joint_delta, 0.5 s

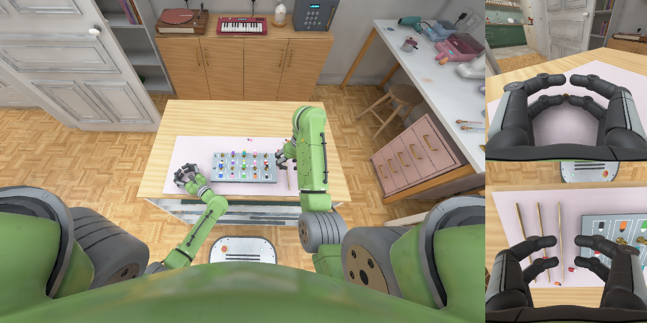R joints -2 -28 80 60 112 157 24, 435 -186 111, -8 0 -100, 0 100 0, 23, tips 19 -20 131, 18 19 130, -18 20 130, -18 -20 130. L joints -26 -29 23 80 67 86 -10, 441 290 35, 66 74 -12, 75 -66 0, 4, tips 18 12 129, 18 -8 129, -18 -12 130, -18 11 130. Torso joints 739. Base. Camera 97 1 748, 48 1 -87, 2 -100 0

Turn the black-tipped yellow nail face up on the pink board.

Rt500499500i500500500m500500500r500500500 L489484514521535506472500i500499499m500503498r500497498 B500500500
